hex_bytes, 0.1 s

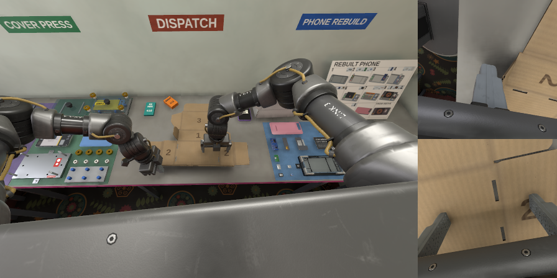R 33 718 353, 0 100 1, 100 0 2, 110. L -214 692 240, 21 97 -8, 1 8 100, 0. Base. Head -6 60. Camera 732, 0 87 50, 100 0 0

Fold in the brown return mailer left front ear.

8008008008008008000007AC8E081B7E47FD804FFF800800800800800
